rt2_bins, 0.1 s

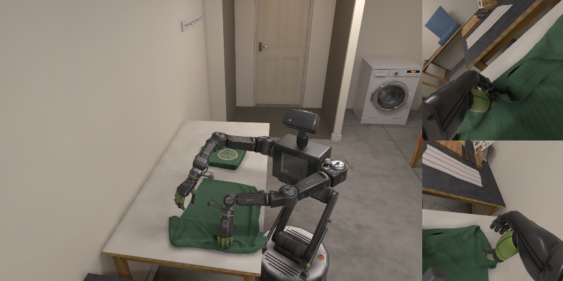R 675 -283 205, 8 -1 -100, 99 -7 8, 50, tips 15 14 125, 21 79 125, 4 79 125, -12 79 122, -28 81 109. L 625 -96 18, 3 2 -100, -90 -43 -3, 0, tips 17 -46 121, 22 -60 125, 4 -58 124, -13 -54 122, -28 -56 109. Base. Camera 1377 606 1201, -62 -61 -49, -67 74 -6

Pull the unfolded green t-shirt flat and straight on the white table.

0 128 128 128 128 128 128 122 128 128 128 128 128 128 128 128 128 128 128 128 128 128 128 128 128 130 128 127 127 255 128 127 128 128 128 128 128 128 128 128 129 128 128 128 128 128 128 128
